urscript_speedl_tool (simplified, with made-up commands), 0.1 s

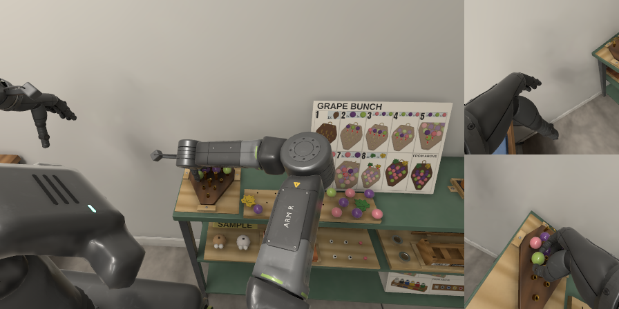R -128 656 585, 0 100 1, 6 -1 100, 14, tips 15 27 124, 15 68 125, 7 44 67, -10 41 60, -21 40 54. L -479 425 549, 0 100 0, -11 0 -99, 96, tips 15 12 123, 21 -106 124, 4 -106 125, -13 -107 122, -28 -104 102. Base. Camera 714, -2 70 72, 100 2 0

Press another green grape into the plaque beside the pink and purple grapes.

right: speedl(in_tool([0.000, 0.000, 0.000, 0.00, 0.00, 0.00]), a=5)
right: rq_move(255)
right: set_thumb([0.000, 0.000, 0.000])
right: set_index([0.000, 0.000, 0.000])
right: set_middle([0.000, 0.000, 0.000])
right: set_ring([0.000, 0.000, 0.000])
right: set_little([0.000, 0.000, 0.000])
left: speedl(in_tool([0.000, 0.000, 0.000, 0.00, 0.00, 0.00]), a=5)
left: rq_move(0)
left: set_thumb([0.000, 0.000, 0.000])
left: set_index([0.000, 0.000, 0.000])
left: set_middle([0.000, 0.000, 0.000])
left: set_ring([0.000, 0.000, 0.000])
left: set_little([0.000, 0.000, 0.000])
set_base([0.000, 0.000, 0.00])
